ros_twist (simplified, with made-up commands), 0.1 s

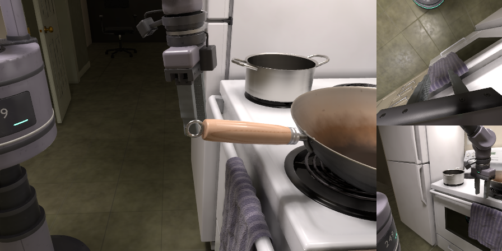R 589 192 1004, 9 7 -99, -41 91 3, 46. Camera 916 -197 1243, -60 67 -44, 75 67 0

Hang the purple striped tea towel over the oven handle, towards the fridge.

twist: {linear: {x: 0.090, y: 0.112, z: -0.159}, angular: {x: 0.08, y: -0.19, z: 0.67}}
gripper: {position: 0.046}
